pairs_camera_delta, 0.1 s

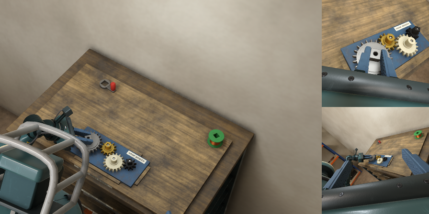R 73 286 1367, -25 -65 72, 88 16 45, 110. L -251 107 1827, 71 22 67, 31 76 -58, 22. Base. Camera 1589, 6 -62 -78

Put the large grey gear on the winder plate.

R: position x=+0 y=+0 z=+0 | L: position x=-1 y=+7 z=+8 rotation rx=-0.1 ry=+0.1 rz=+0.0 grip=-22 | base forward=+0 left=+0 turn_left=+0.0
